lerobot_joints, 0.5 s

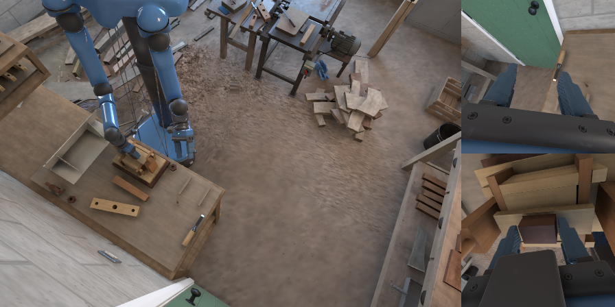R joints -34 24 80 10 -96 52, 490 114 998, 0 22 -98, -27 -94 -21, 58. L joints 33 16 132 11 -92 134, 535 467 1288, 79 30 -54, -5 -84 -54, 60. Torso joints 831. Base. Camera 964 728 2443, -39 -5 -92, -23 97 5
{"right_j1.pos": -34.4, "right_j2.pos": 23.9, "right_j3.pos": 79.6, "right_j4.pos": 10.5, "right_j5.pos": -96.5, "right_j6.pos": 52.1, "right_grip.pos": 61, "left_j1.pos": 33.4, "left_j2.pos": 16.4, "left_j3.pos": 132.2, "left_j4.pos": 10.5, "left_j5.pos": -91.9, "left_j6.pos": 133.7, "left_grip.pos": 64, "t1.pos": 830.9, "forward.pos": 0.0, "left.pos": 0.0, "turn_left.pos": 0.0}

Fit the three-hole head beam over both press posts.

{"right_j1.pos": -34.0, "right_j2.pos": 25.3, "right_j3.pos": 83.6, "right_j4.pos": 11.6, "right_j5.pos": -102.6, "right_j6.pos": 52.7, "right_grip.pos": 61, "left_j1.pos": 33.4, "left_j2.pos": 16.4, "left_j3.pos": 132.2, "left_j4.pos": 10.5, "left_j5.pos": -91.9, "left_j6.pos": 133.7, "left_grip.pos": 64, "t1.pos": 830.9, "forward.pos": 0.1, "left.pos": 0.0, "turn_left.pos": 0.0}
